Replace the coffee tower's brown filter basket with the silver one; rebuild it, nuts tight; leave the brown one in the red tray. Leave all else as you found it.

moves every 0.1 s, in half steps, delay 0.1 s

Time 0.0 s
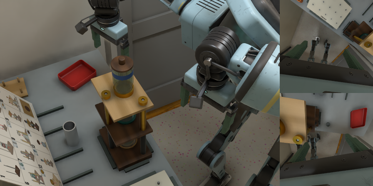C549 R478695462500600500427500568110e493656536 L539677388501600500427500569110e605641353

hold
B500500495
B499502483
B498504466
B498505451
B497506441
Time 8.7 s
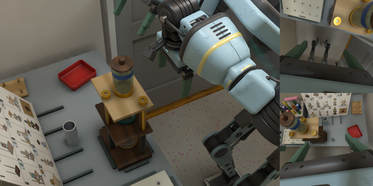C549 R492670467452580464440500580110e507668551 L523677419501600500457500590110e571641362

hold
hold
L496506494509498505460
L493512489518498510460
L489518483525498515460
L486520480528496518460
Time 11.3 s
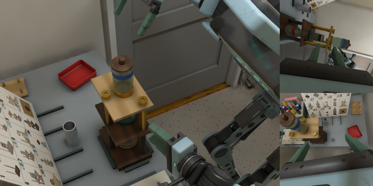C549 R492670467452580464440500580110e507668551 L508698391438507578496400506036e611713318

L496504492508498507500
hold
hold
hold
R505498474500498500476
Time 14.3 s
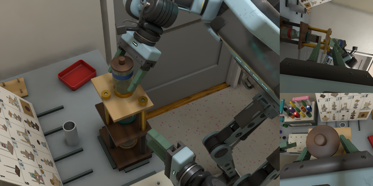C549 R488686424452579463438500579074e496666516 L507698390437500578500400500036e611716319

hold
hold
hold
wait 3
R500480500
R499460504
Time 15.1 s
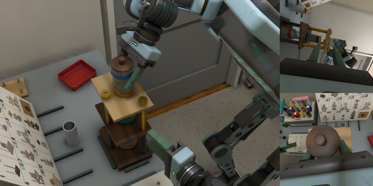C549 R487685424452580463438500579056e496666516 L507699390437500578500400500036e611716319

R487452519
R471454537
R453472558
R439492574
R433514579e509530579
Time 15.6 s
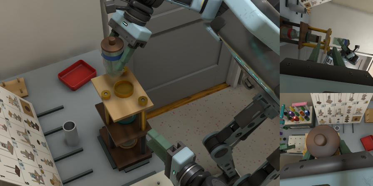C549 R479675434452579463438500579056e497664522 L507698390437500578500400500036e611716319

R433528574e512532576
R436546565e512536563
R442564552
R450580536
R459592522
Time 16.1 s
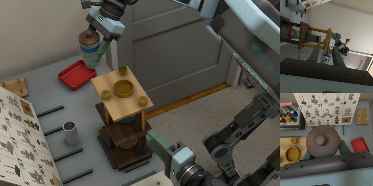C549 R462688452452579463438500579056e500674541 L507699390437500578500400500036e611716319

R469598511
R475600506e506540519
R480602502e506536515
R486602504e506536513
R491604501e506538513
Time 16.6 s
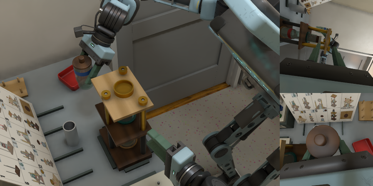C549 R454719454452579463438500578056e502688548 L507698390437500578500400500036e611716319

R491604501e504538506
R493602502e504538501
R496594501e504534501
R500576500
R500552500
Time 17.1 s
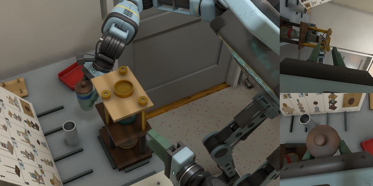C549 R453745454452579462438500578056e503698549 L507699390437500578500400500036e611716319

R500526500
hold
hold
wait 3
R500502500
R500508500
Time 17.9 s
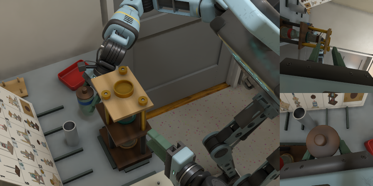C549 R453749454452579462438500578056e503700548 L507699390437500578500400500036e611716319

R500510500
R500510500
R500510500
R499510502
R499510502
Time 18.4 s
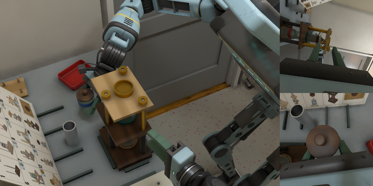C549 R453752454452579462438500578056e504701548 L507699390437500578500400500036e611716319

R500508500
R500508500
R500510500
R500510500
R501510498
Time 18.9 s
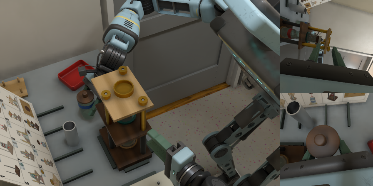C549 R453755454452579462438500578056e504702548 L507699390437500578500400500036e611716319

R502508501
R502508501
R500510500
R500500500
hold
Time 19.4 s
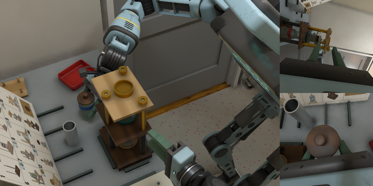C549 R453756454452579462438500578056e504703548 L507698390437500578500400500036e611716319

hold
hold
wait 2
R500500500500500500524
hold
hold
